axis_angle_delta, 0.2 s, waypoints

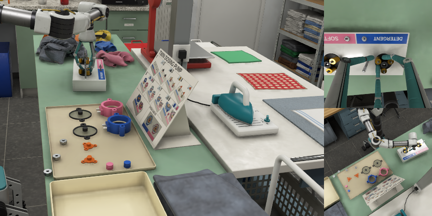R 580 -17 85, 0 0 -100, -70 -71 0, 28, tips 0 -20 199, 18 10 200, -18 10 199. Base. Camera 61 -1924 752, 41 82 -40, 91 -42 7

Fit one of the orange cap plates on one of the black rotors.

position: 0.1 0.1 2.7; thumb: 0.0 0.0 0.0; index: 0.0 0.0 0.0; middle: 0.0 0.0 0.0
base: 0.0 0.0 0.0
